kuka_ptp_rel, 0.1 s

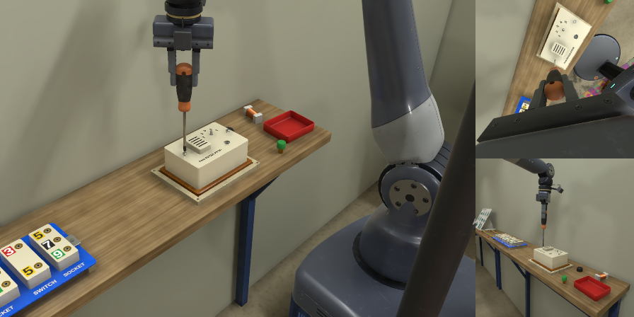R joints -16 30 68 1 82 -126, 526 137 258, -1 2 -100, -62 -78 -1, 31. Torso joints 524. Base. Camera -242 671 720, 61 -55 -57, -64 -76 4

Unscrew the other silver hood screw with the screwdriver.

PTP_REL {A1 0.10, A2 -0.29, A3 0.42, A4 0.16, A5 -0.47, A6 12.39}
GRIP(21.6)
